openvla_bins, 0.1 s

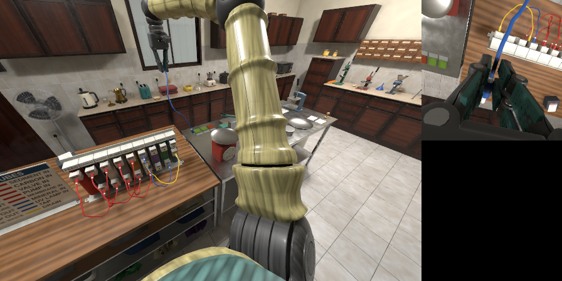R -250 -383 740, 0 80 60, -85 31 -42, 13. Base. Head -54 36. Camera 844, 0 -80 -59

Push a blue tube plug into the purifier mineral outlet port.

128 128 128 128 128 128 1 128 128 128 128 128
